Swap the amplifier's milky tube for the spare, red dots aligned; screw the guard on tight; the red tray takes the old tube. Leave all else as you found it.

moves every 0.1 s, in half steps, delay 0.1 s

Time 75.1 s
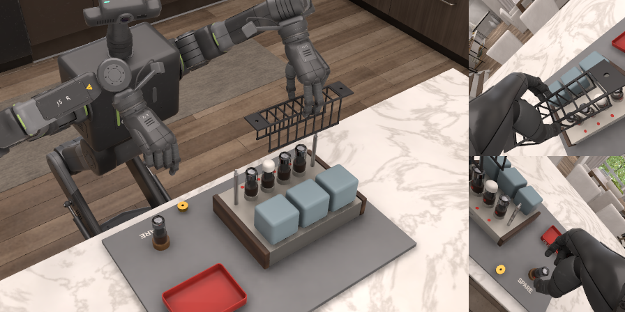C542 R459717486499600500574501433029t515516624i515576625m506543574r490540566l479539560e370690474 L538697514499600500451500587048t516485624i524422625m507422625r490457556l478458551e539684605

R519498507t500505500i500495500m500500499r500500499l500500499 L580496574500512500500e521534561
R541496511499502497500t499499500i499503500m500500501r500500501l501500500 L582496574500512500500e516530555
R563496514t500499500 L580498572500510500500e512528549
R584496520500504500500 L572498566500508500500
R596494522500504500500 L562498557500508500500
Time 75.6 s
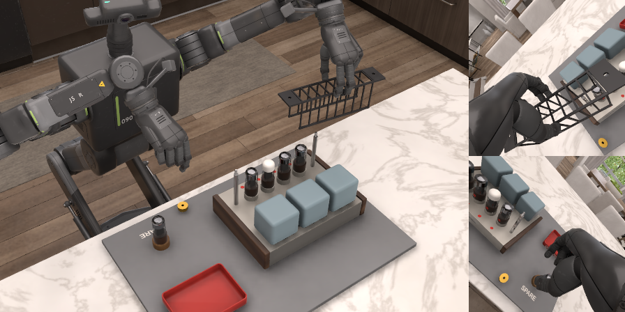C542 R467716488500600500573500432024t515519624i515574625m506544574r490540566l479539559e377687475 L558698533499600500460500592048t516485624i524422625m507422625r490457556l478458551e544692620

R600494524500506500500 L543496541501506498500
R600494524e600480528 L526496527501504498500
R598494523499506497500e598480536 L507494511
R596494522499506497500e596484541 L499494504
R598496523501506498500
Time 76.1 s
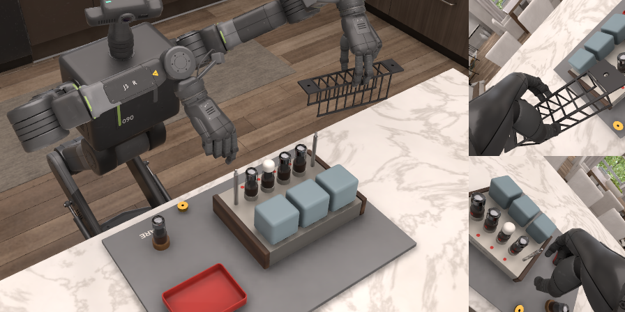C542 R492716493499600500570501429026t515519624i515575625m506544574r490540566l479539559e402682481 L569698542500600500464500593048t516485624i524422625m507422625r490457556l478458551e545695625

R599504521
R585518518
R563530514499502497500
R539530510
R521520506
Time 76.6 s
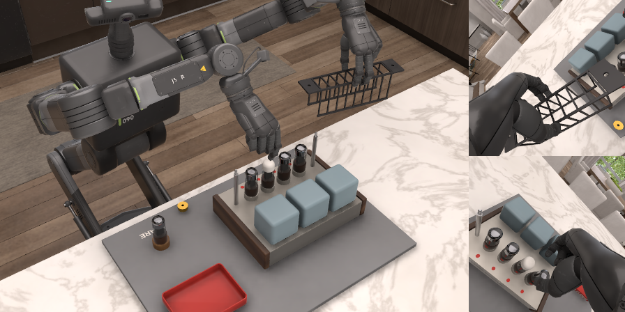C542 R515719498499600501568501427026t515519624i515575625m506544574r490540566l479539559e423683490 L570698542500600500464500593048t516485624i524422625m507422625r490457556l478458551e545695625

R508510503
hold
hold
hold
hold
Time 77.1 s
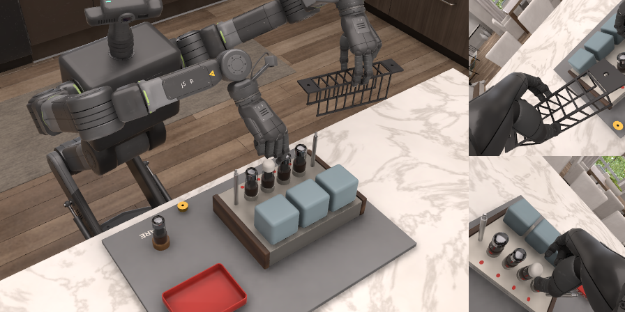C542 R519722499500600500568500426026t515519624i515575625m506544574r490540566l479539559e426685491 L569698542500600500464500593048t516485624i524422625m507422625r490457556l478458551e545695625

hold
R492496497 L494494500
hold
hold
hold
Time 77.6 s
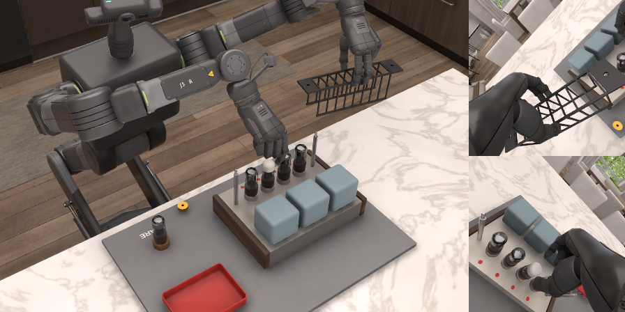C542 R518722498500600500568500426026t515519624i515575625m506544574r490540566l479539559e426685490 L569698542500600500464500593048t516485624i524422625m507422625r490457556l478458551e545695625

hold
R497508501
R496518501
R496532501e501506496 L496494499
R496538501e502510494
R495536502
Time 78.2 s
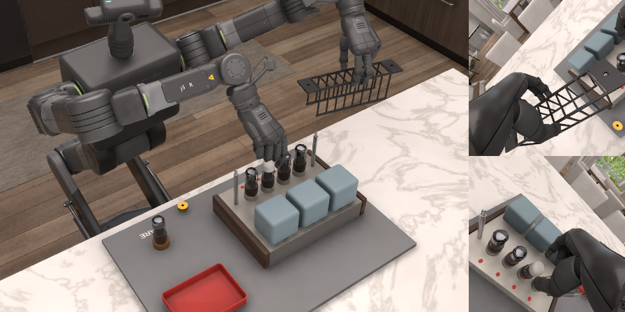C542 R518725498500600500568500426026t515519624i515575625m506544574r490540566l479539559e426686490 L569698542500600500464500593048t516485624i524422625m507422625r490457556l478458551e545695625

R495526502t500503500i500498500
R497512501t500505500i500496500
Rt500505500
Rt500504500i500496500
Rt500504500i500496500
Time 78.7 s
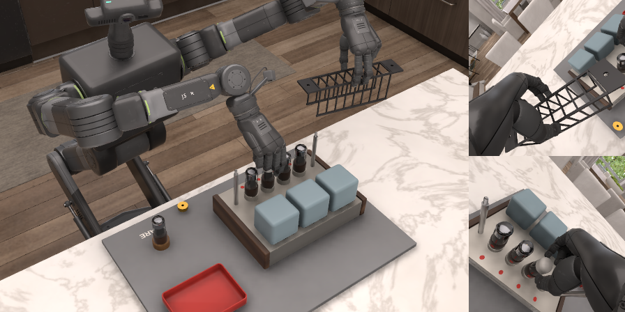C542 R518731498500600500568500426020t515523624i515572625m506544574r490540566l479539559e426688488 L569698542500600500464500593048t516485624i524422625m507422625r490457556l478458551e545695625

Ri500496500
Rt500504500i500496500
Rt500499500i500496500
Ri500496500
Rt500506499i501495499r500500499
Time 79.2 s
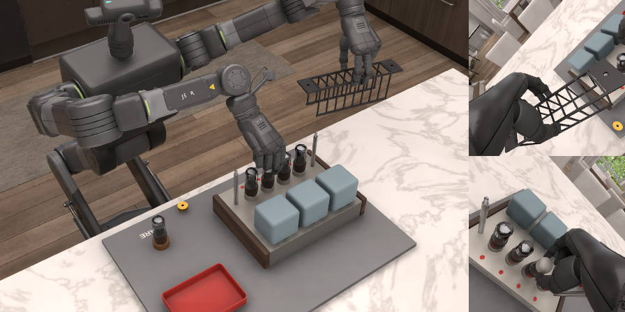C542 R518731498500600500568500426015t515525624i515567625m506544574r490540566l479539559e426688488 L569698542500600500464500593048t516485624i524422625m507422625r490457556l478458551e545695625

Rt502521494i503482494m500500497r500500497l500500498
R496494501t503533488i505471488
R496490501t504535485i506468485m500500497r500500497l500500497
R497486501t504535485i506467484m500500497r500500497
R496484501m500500497r500500497l501500498
R496480501m500500497r500500497l501501498
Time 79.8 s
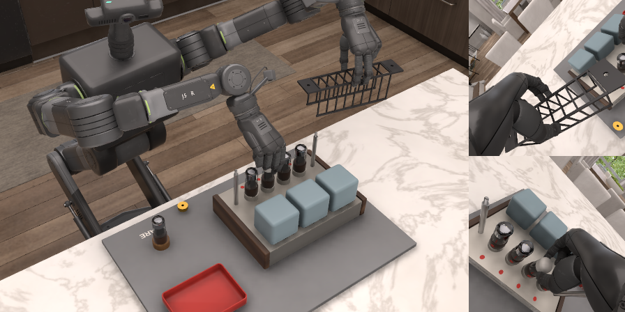C542 R518731498500600500568500427011t515528624i515565625m506544571r490540562l479539556e426688488 L569698542500600500464500593048t516485624i524422625m507422625r490457556l478458551e545695625

R496476501m500500497r500500497l500501498
R497486501
R498492499m500500497r500501497l500500498
hold
Rm500500497l500501498
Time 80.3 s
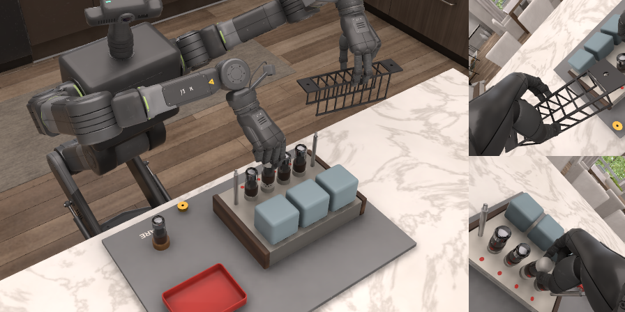C542 R518728498500600500568500426011t515529624i516565625m507544566r490540558l479540553e426687489 L569698542500600500464500593048t516485624i524422625m507422625r490457556l478458551e545695625

hold
Rm500501498r499501499
hold
R497492501t503528489i504473489r499501499l500501499
R497482501t502523492i503477492r500502499
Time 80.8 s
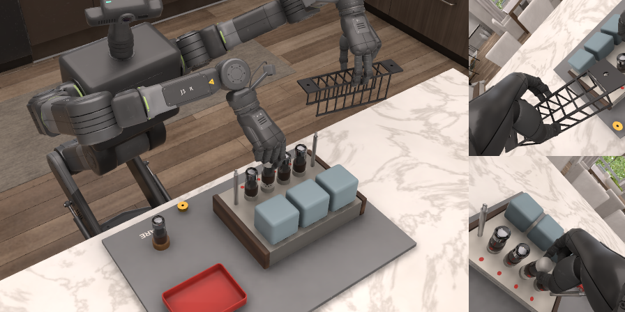C542 R518728498500600500568500426011t515529624i516565625m507545563r490542556l478541551e426687489 L569698542500600500464500593048t516485624i524422625m507422625r490457556l478458551e545695625

R497464501t502520494i500481493
R496442501t504517495i498483494
R496420501t504515496i502485496e503468527
R496402501t503515496i502486496
R488404487t502514496i502487496
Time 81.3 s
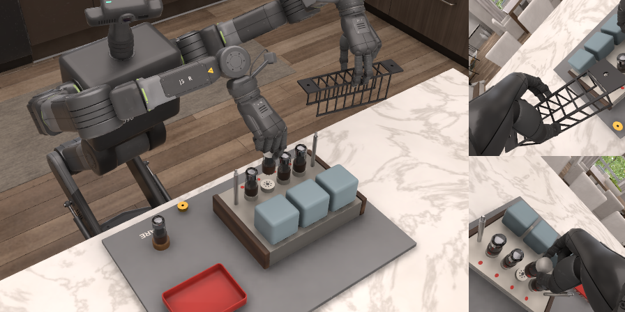C542 R518718498500600500568500426012t516528624i515565625m507545562r490543555l478542551e426683492 L569698542500600500464500593048t516485624i524422625m507422625r490457556l478458551e545695625

R476424461504502495500t501513497i501488497
R462454429505504491500
R452478410508506490500t501512497
R446494402509506488500i502488497e442516449
R448500404509506488500e439520452
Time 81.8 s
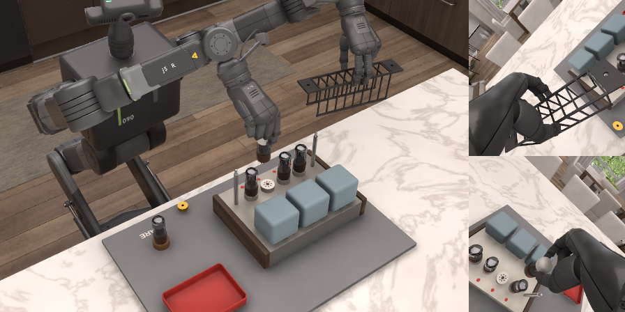C542 R512702487505600503566499425012t516528624i515566625m507545562r490543555l478542551e419680490 L569698542500600500464500593048t516485624i524422625m507422625r490457556l478458551e545695625

R447502406509506488500t500511497e440524455 Li498515498
R448510409509506488500e444530456
R450522409509506488500
R450532409509506488500
R450540409509506488500
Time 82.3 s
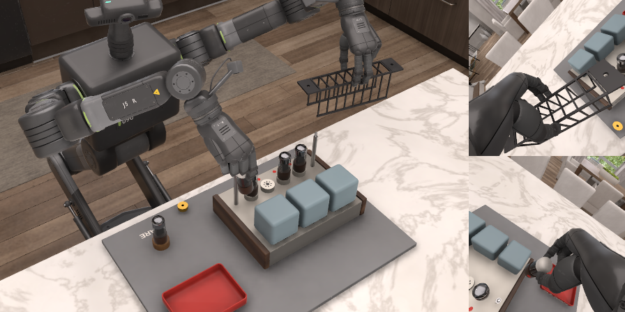C542 R501704464515598510562499422013t516528624i515566625m507545562r490543555l478542551e404686478 L569698542500600500464500593048t516485624i524422626m507422625r490457556l478458551e545695625

R451544412509506488500
R454546415509506488500e450542473
R454546415509508488500
R455550420509508488500
R457562425509506488500
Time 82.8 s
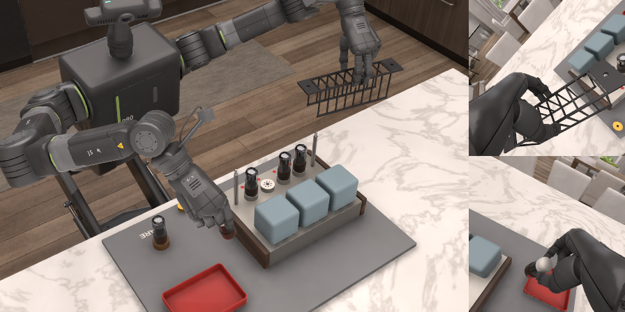C542 R490715442525595517558499418013t516528624i515566625m507545562r490543555l478542551e390698470 L569698542500600500464500593048t516485624i524422626m507422625r490457556l478458551e545695625

R466570441507504492500
R479572465
R488562485
R494542498
R497520501
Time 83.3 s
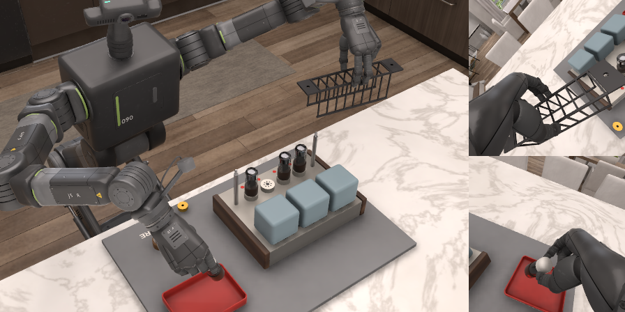C542 R484732429531593521555500417013t515528624i515566625m507545562r490543555l478542551e383709466 L569698541500600500464500593048t516485624i524422626m507422625r490457556l478458551e545695625

R499508504
R497500501
hold
hold
R497506501t500510497i501490497
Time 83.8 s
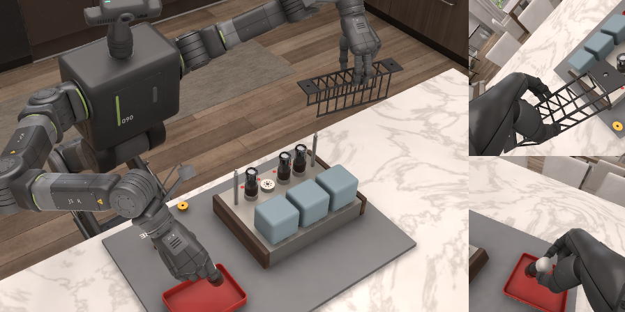C542 R484735429531593520555500417013t515528624i515566625m507545562r490543555l478542551e382711466 L569698542500600500464500593048t516485624i524422626m507422625r490457556l478458551e545695625

R497518501t500509498e498502499
R497536501501500498500
R496544499i502491498
R491544497499500502500
R484536492496500505500i501492498
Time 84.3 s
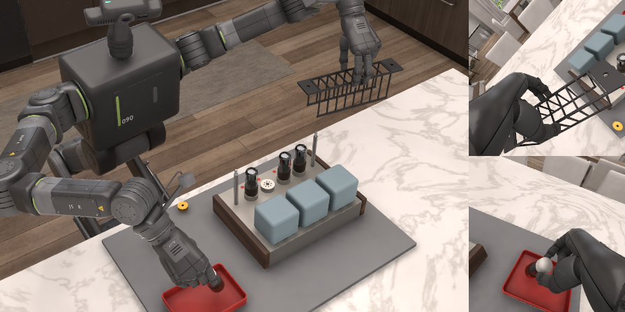C542 R484742429531593521555500417013t515527624i515566625m507545562r490543555l478542551e381713466 L569698542500600500464500593048t516485624i524422626m507422625r490457556l478458551e545695625

R477526487493500508500t501509498i501491498
R471524485491500512500
R473528486489500517500
R475530487489500519500
R483530489486500521500
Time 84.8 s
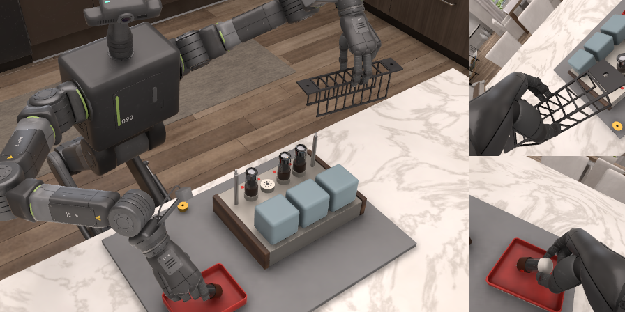C542 R478750426524596515555500416013t515527624i515566625m507545562r490543555l478542551e379715465 L569698542500600500464500593048t516485624i524422626m507422625r490457556l478458551e545695625

R486530493487500519500
R492526497490500516500
R494518500494500511500e513492500
R497508501496500505500e508492501
hold
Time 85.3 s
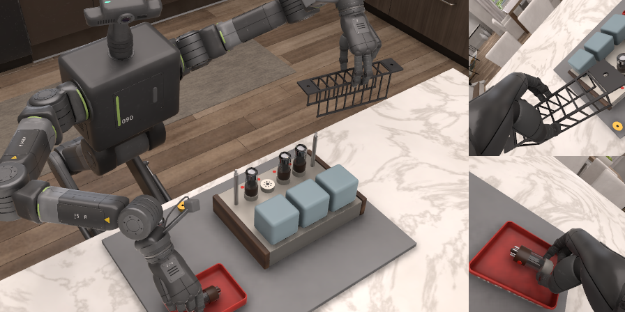C542 R475757424510599507555500417013t515527624i515566625m507545562r490543555l478542551e381715465 L569698542500600500464500593048t516485624i524422626m507422625r490457556l478458551e545695625

hold
hold
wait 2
R499500502
hold
hold
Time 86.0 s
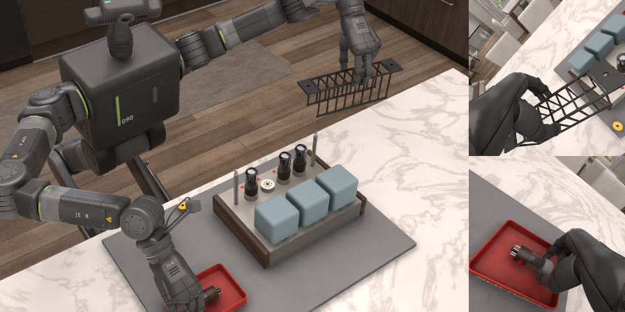C542 R475758424509599506555500417013t515527624i515566625m507545562r490543555l478542551e381714465 L569698542500600500464500593048t516485624i524422626m507422625r490457556l478458551e545695625

hold
Rt501506499i501494499
R497498501500502500500t500502500i500498500
Rt500499500i500501500
R499498502500500500500t500499500
Rt500498500i500502500
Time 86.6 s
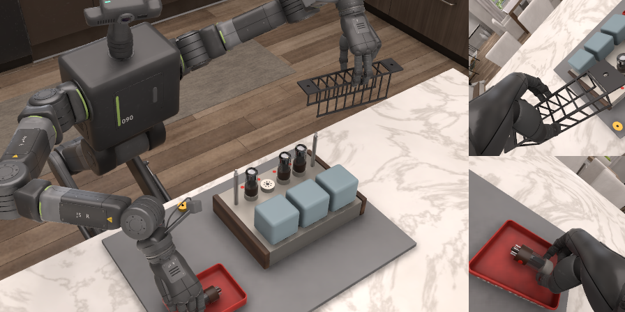C542 R475758424509599506554500416015t515526625i515567626m507545562r490543555l478542551e381714465 L569698542500600500464500593048t516485624i524422626m507422625r490457556l478458551e545695625

R497496501t500498500i500502500
R496490501t500495500i500505500m500500502r500499501l500499501
R495478502t500494500i500506500m500499506r500499502l501497503
R496458505m500498507r500498506l500499504
R495440509m500499507r500499504l501498504
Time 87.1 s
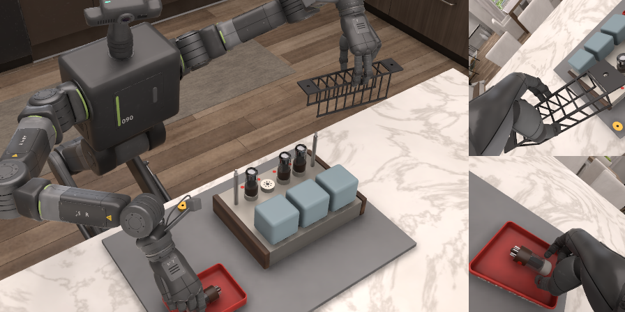C542 R475755424509599506555500416023t515520625i515574626m507544566r490542557l478540553e381714465 L569698541500600500464500593048t516485624i524422626m507422625r490457556l478458551e545695625

R489424524497496501500m500500506r500499507l501499505
R481420540497494503500r500499505
R474418554496492505500r500499503l500500503
R470428564498492506500r500500502e474462512
R466446575498490506500r500500501l500500501
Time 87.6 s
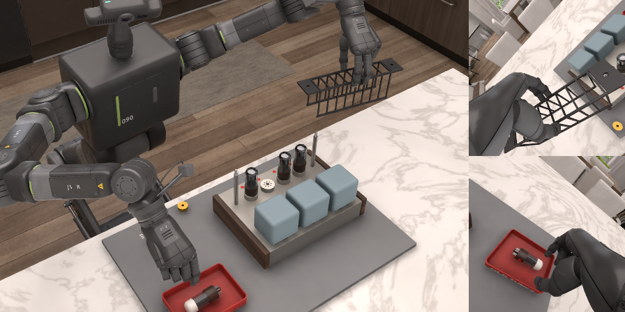C542 R472738432507600504558499419025t515519625i515575626m507543574r490540565l479539559e378707467 L569698542500600500464500593048t516485624i524422626m507422625r490457556l478458551e545695625

R461464584496490505500 Lt501470492
R457484589496490505500
R459494589499490504500
R459498589499492504500e464490510
R459500589499492504500
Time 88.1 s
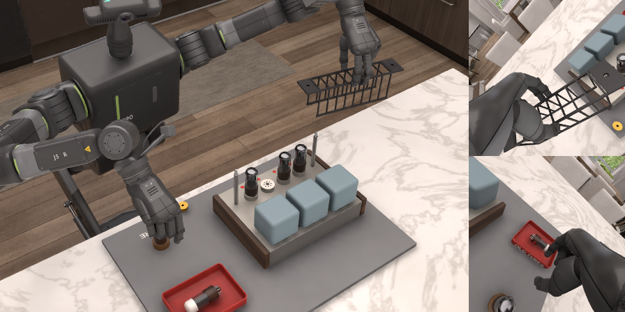C542 R462732453503600501565499424025t515519625i515575626m507543574r490540566l479539559e369703469 L569698542500600500464500593048t515485624i524422626m507422625r490457556l478458551e545695625

R463504578499492504500
R471512562499494504500
R483516536
R491518518
R496512505
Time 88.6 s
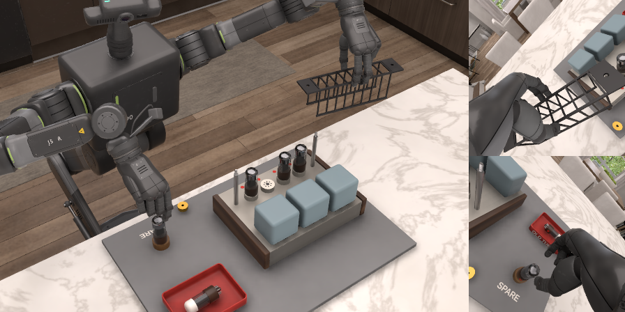C542 R456734468500600499568499427025t515519625i515575626m507543574r490540566l479539559e362702471 L569698542500600500464500593048t515485624i524422626m507422625r490457556l478458551e545695625

hold
hold
hold
R497506501
R497518501500502500500
R497532503
